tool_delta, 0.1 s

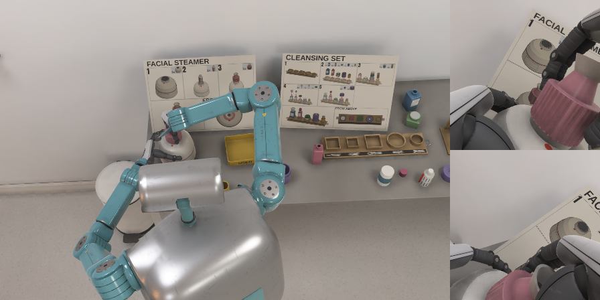R -266 1453 1049, 0 100 0, -40 0 92, 66, tips 15 6 125, 22 87 125, 4 88 126. L -276 1523 1044, 84 34 42, 45 1 -89, 96, tips 16 20 119, 22 -114 119, 5 -116 121. Base. Camera 1604, -4 83 55, 100 5 0

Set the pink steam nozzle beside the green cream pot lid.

R500501500500500540493t500505500i500494500m500494500 L498501502500500500500t498471506i498514504m500517503 B500500500
